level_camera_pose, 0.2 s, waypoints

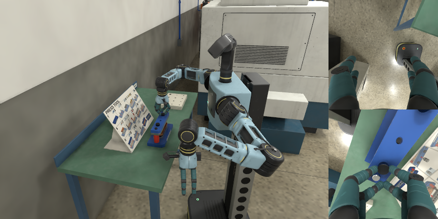R -34 735 1345, -3 99 10, -96 0 -27, 19, tips 19 -17 130, 19 18 131, -19 6 126, -19 -5 126. L 71 657 657, 0 100 0, -1 0 100, 112, tips 19 66 131, 19 -66 131, -19 -66 131, -19 66 131. Base. Camera 1738, -1 47 88, 100 3 0
R492684586497599510404500473019t500500500i500500500m500500500r500500500 L518664414500600500499500600112t500500500i500500500m500500500r500500500 B500500500

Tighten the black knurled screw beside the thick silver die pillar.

R494684586504599509407500537005t500516494i500474488m500489494r500511495
